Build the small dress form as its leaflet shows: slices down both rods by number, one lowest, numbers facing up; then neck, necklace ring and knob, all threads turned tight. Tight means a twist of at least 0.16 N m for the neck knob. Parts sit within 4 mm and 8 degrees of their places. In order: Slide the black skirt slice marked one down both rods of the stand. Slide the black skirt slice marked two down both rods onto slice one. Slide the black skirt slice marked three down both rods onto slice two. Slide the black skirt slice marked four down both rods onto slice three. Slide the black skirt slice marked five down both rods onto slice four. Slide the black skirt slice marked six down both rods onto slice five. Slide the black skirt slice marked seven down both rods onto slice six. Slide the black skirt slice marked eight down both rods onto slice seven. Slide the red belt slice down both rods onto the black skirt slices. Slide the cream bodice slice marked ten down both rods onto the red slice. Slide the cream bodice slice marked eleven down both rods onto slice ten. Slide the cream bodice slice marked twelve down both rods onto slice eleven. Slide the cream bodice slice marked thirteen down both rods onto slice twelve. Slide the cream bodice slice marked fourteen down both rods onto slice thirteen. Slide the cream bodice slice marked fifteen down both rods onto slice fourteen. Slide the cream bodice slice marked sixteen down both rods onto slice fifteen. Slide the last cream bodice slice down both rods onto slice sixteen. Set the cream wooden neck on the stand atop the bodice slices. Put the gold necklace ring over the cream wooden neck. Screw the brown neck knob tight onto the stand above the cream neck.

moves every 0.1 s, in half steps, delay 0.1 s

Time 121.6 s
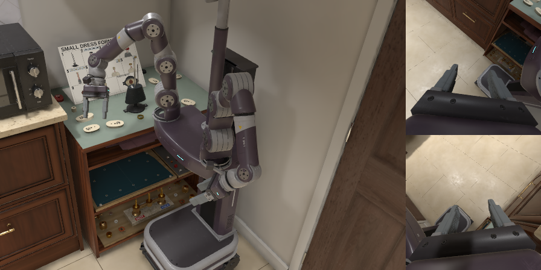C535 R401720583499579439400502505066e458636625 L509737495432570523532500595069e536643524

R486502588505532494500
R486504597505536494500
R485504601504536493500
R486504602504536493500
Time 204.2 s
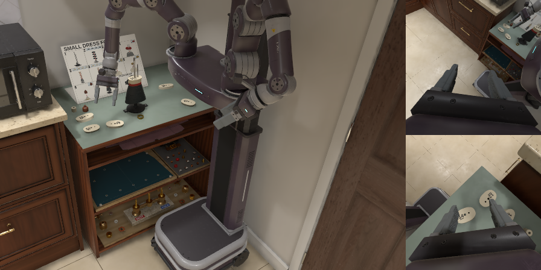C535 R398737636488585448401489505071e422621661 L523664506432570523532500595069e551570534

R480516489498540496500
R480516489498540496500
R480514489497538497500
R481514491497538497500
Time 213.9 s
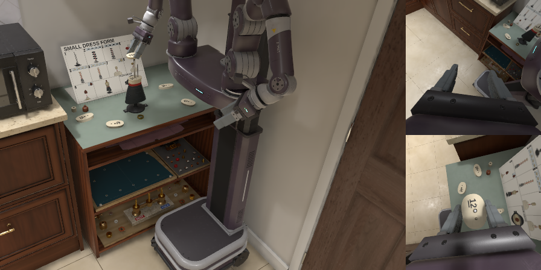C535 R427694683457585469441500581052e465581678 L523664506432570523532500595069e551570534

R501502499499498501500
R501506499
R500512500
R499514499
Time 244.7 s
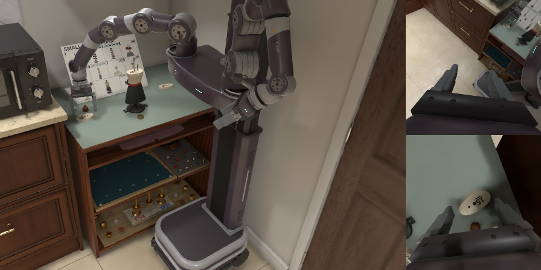C535 R370760652507598480406501467094e411652654 L522664506432570523532500595069e551570534

R504532496
R503524497500498503500
R503514500500484503500
R503508500500470500500
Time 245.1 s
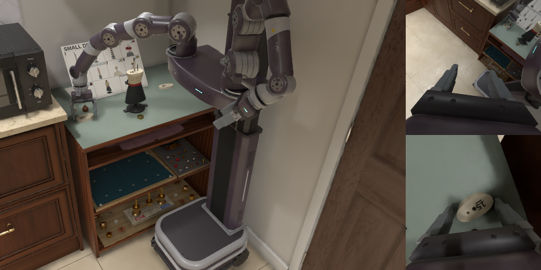C535 R370767651507598481406500465094e412660654 L522664506432570523532500595069e551570534

R500502500500462500500
R501500501500464500500
R501498501500478500500
hold
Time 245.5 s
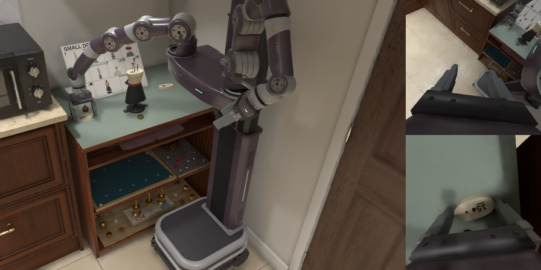C535 R370768652512598483418500443094e413664652 L522664506432570523532500595069e551570534

hold
hold
R501498499500500500460
R501498499500500500460
R503498500500500500460
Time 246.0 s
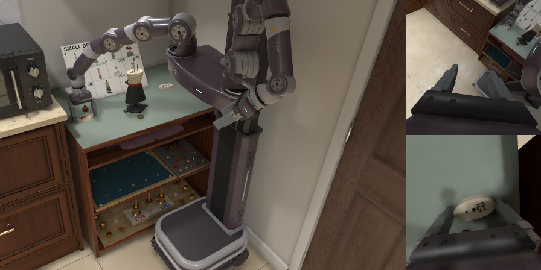C535 R370768652512598483419500442092e413665652 L522664506432570523532500595069e551570534

R501498501500500500490
R501498501500500500490
R503498500500500500490
R503498500
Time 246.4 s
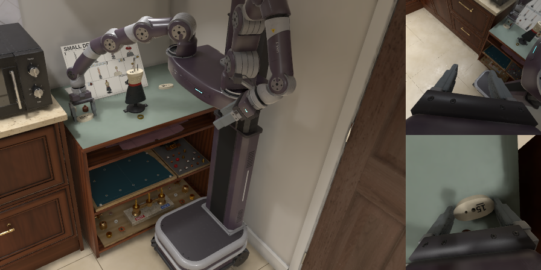C535 R370768652513598483419500442089e413665652 L522664506432570523532500595069e551570534

hold
hold
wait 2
R503478500
R501456501
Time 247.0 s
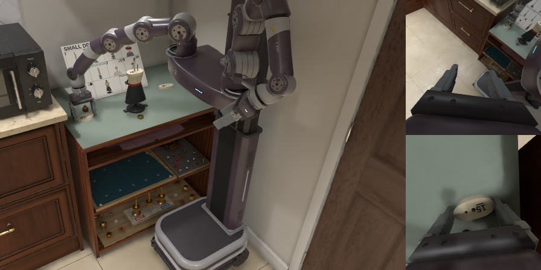C535 R370768652513598483419500442089e413665652 L522664506432570523532500595069e551570534

R506436508
R515422517498502496500
R528410523497502494500
R538406530497502494500
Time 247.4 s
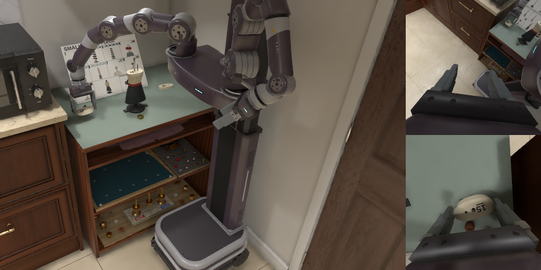C535 R371756653512598483418500442089e410649654 L522664506432570523532500595069e551570534

R546406532498504496500
R552406532500504494500
R556408531
R556410531498502496500
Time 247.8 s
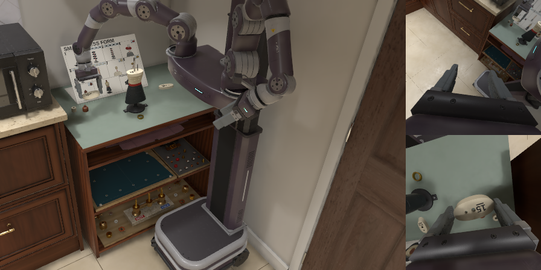C535 R380737660514597482417501444089e413627659 L522664506432570523532500595069e551570534

R556412531497504497500
R559414531500504497500
R559414531501504499500
R560416529499504499500
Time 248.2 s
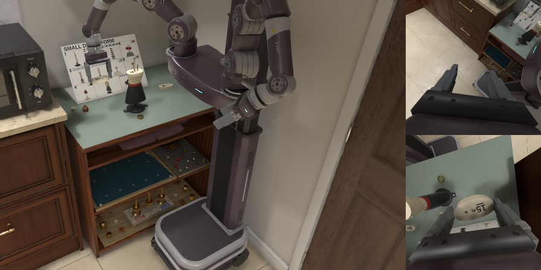C535 R391718667514597481416501446089e422607663 L522664506432570523532500595069e551570534

R566416529499504499500
R567420530501504499500
R570424530501504499500
R576432530501504499500
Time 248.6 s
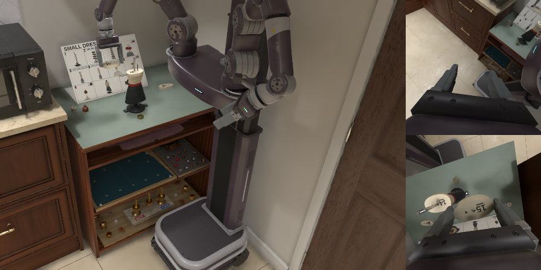C535 R404701673512597481414501449089e435590665 L522664506432570523532500595069e551570534

R585444533500504500500
R586460531500504500500
R569478523
R543496513500502497500
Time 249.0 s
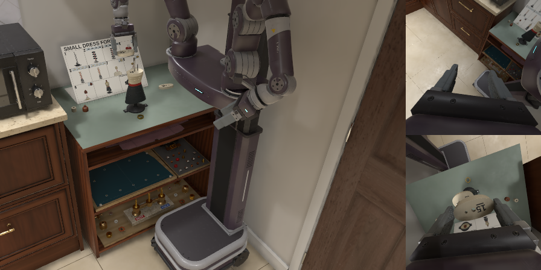C535 R421689680510598481412499452089e450579666 L523664506432570523532500595069e551570534

R526522508
R519542506
R513532504
hold
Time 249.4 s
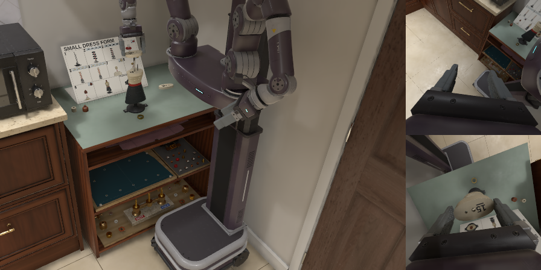C535 R428693682511597480412500453089e451580669 L523664506432570523532500595069e551570534

hold
hold
hold
hold
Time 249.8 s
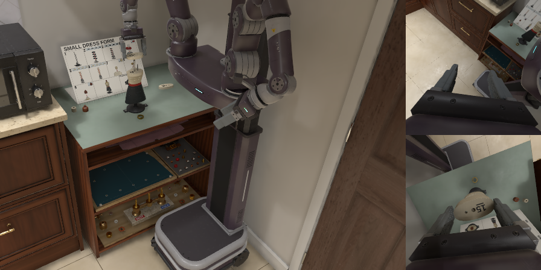C535 R429695682511597481412501453089e451581669 L523664506432570523532500595069e551570534

hold
hold
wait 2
R499500499
hold
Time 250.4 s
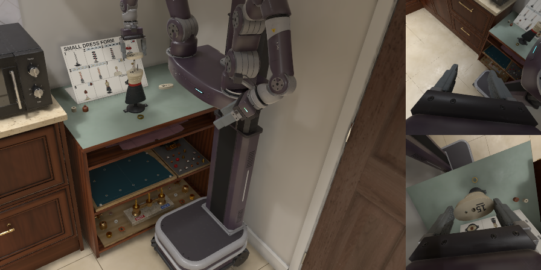C535 R429695683511597481412501453089e451581669 L523664506432570523532500595069e551570534

hold
hold
R499498501501502499500
R497498506
R497502503
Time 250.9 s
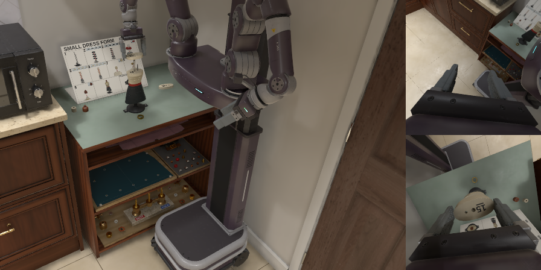C535 R429695683511597481412501453089e450581669 L523664506432570523532500595069e551570534

R499506501
R500512500
R501514499
R501508499
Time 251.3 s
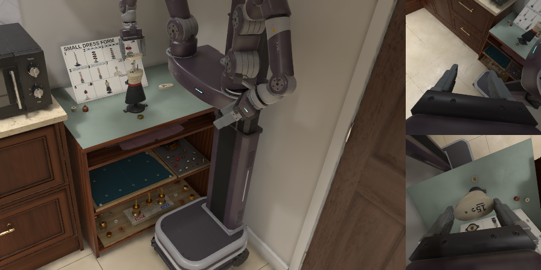C535 R428696683512597481412502453089e449582670 L523664506432570523532500595069e551570534

hold
hold
R500512500
R500524500
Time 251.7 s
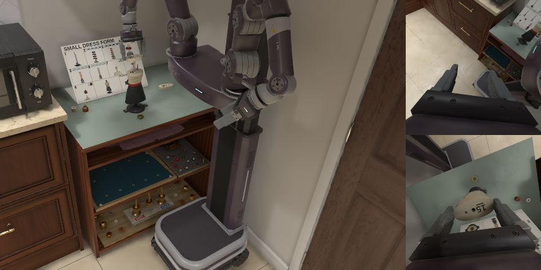C535 R428698683512598481412502453089e449583671 L523664506432570523532500595069e551570534

R501534499
R501538499e478522518 Le500502500
R499538499
R499536499
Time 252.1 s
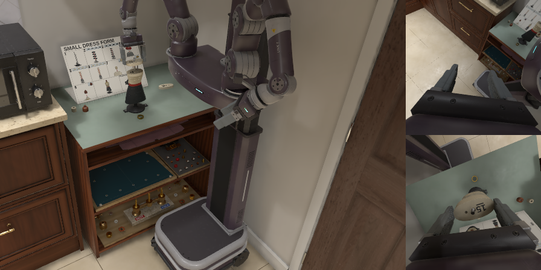C535 R429705683512597481412502453089e445587674 L523664506432570523532500595069e551570534

R500532500
R501528499
R500520497
R499510499501500501510
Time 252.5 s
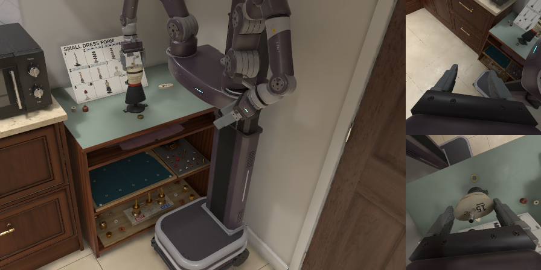C535 R428712683512597481412502453089e442592677 L523664506432570523532500595069e551570534

hold
R501500499
hold
hold
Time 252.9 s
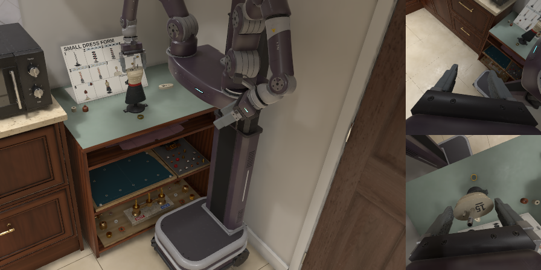C535 R428714683511598481412501453094e441593677 L523664506432570523532500595069e551570534

hold
R492490517
R483484536
R479484557
R485492574501496501500
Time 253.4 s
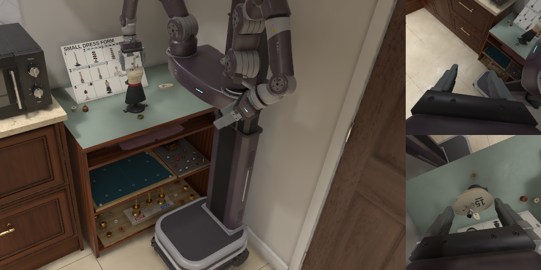C535 R427712687511598481412501453094e442593678 L523664506432570523532500595069e551570534

R506512588500492503500
R528532590500488503500
R545544586500486500500
R555550579500484500500
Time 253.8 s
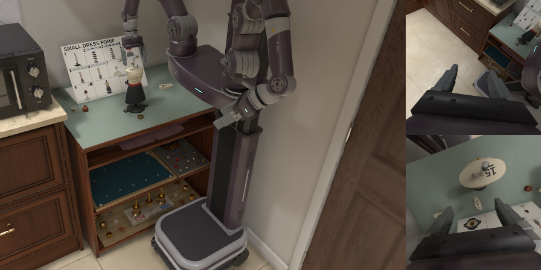C535 R427714704511598481414500449094e445599688 L523664506432570523532500595069e551570534

R560554573500484500500
R563556570501484501500
R563556570501484501500
R563556567503484500500
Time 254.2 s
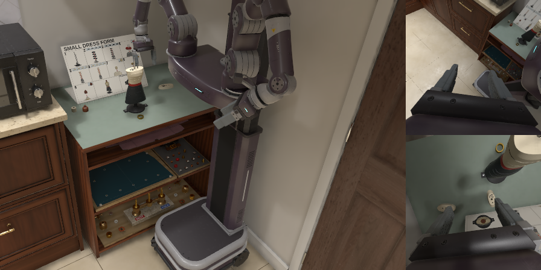C535 R440726721513597481420499439094e451611700 L523664506432570523532500595069e551570534

R564558566503482500500
R566560564503484500500
R566562562503484500500
R563564553503484500500
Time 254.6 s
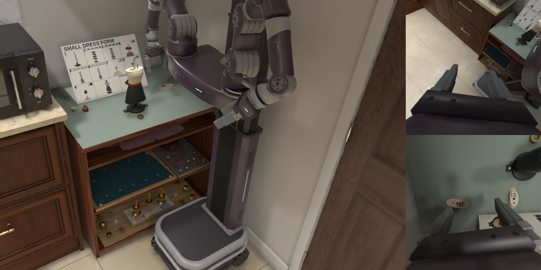C535 R453738736514597483428498431094e459625709 L523664506432570523532500595069e551570534

R545548537503488500500
R526534519504494501500
R514540511506496500500
R513552507503496500500
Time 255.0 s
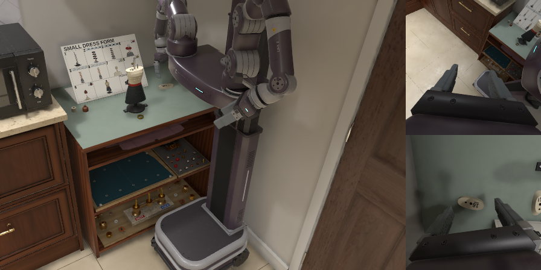C535 R463749745515598485434499425094e466638713 L523663506432570523532500595069e551570534

R509536503
R503512500
hold
hold
